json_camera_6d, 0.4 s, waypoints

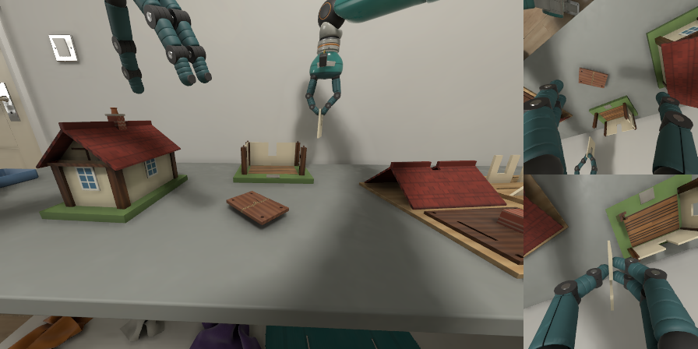R 183 -201 540, -2 94 33, -93 -14 35, 1, tips 0 -9 146, 12 9 146, -12 8 147. L -137 -130 234, 14 85 50, -82 -18 54, 126, tips 0 75 145, 12 -74 147, -12 -74 147. Base. Head -46 18. Camera 187, 0 -95 -31
{"right": {"position": [0.183, -0.201, 0.540], "rotation": [-0.372, 0.299, -0.879, -0.928, -0.136, 0.347], "gripper": 0.001, "thumb": [0.000, -0.009, 0.146], "index": [0.012, 0.009, 0.146], "middle": [-0.012, 0.008, 0.147]}, "left": {"position": [-0.137, -0.130, 0.234], "rotation": [-0.550, 0.488, -0.678, -0.823, -0.177, 0.540], "gripper": 0.126, "thumb": [0.000, 0.075, 0.145], "index": [0.012, -0.074, 0.147], "middle": [-0.012, -0.074, 0.147]}, "base": [0.000, 0.000, 0.000], "head": [-0.799, 0.314]}

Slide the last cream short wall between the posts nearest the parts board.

{"right": {"position": [0.185, -0.201, 0.540], "rotation": [-0.372, 0.300, -0.878, -0.928, -0.141, 0.345], "gripper": 0.000, "thumb": [0.000, -0.002, 0.142], "index": [0.012, 0.004, 0.144], "middle": [-0.012, 0.003, 0.145]}, "left": {"position": [-0.135, -0.131, 0.233], "rotation": [-0.550, 0.487, -0.678, -0.823, -0.180, 0.539], "gripper": 0.126, "thumb": [0.000, 0.075, 0.145], "index": [0.012, -0.074, 0.147], "middle": [-0.012, -0.074, 0.147]}, "base": [0.009, 0.009, 0.039], "head": [-0.800, 0.314]}
